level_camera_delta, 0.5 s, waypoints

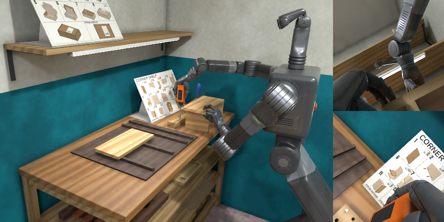R 105 495 1676, -1 100 1, -94 -2 34, 36, tips 15 21 124, 21 72 126, 4 72 126, -12 69 122, -28 88 110. L 241 546 1532, -74 -2 67, -1 100 1, 27, tips 15 -26 124, 24 -67 126, 6 -68 125, -10 -40 66, -22 -39 60. Base. Camera 689, 1 34 94, 100 -3 0

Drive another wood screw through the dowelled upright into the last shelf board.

R500502500500500500485t501526493i499483496m500491497r501496499l500501500 L500500500500500500499t500499500i500500500m500500500r500500500l500500500 B500500500
